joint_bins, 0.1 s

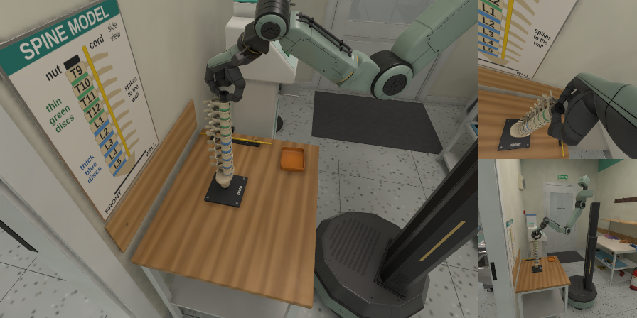R joints -44 29 94 -26 -94 39, 591 389 417, 0 1 -100, 100 -5 0, 9, tips 22 36 129, 24 76 131, 8 54 76, -13 51 67. Torso joints 837. Base. Camera 164 888 825, 43 -56 -71, -80 -60 -1

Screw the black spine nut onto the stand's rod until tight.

124 136 113 114 116 158 0 128 128 128 128 128 128 128 128 128 128 128 128 128 128 128 128
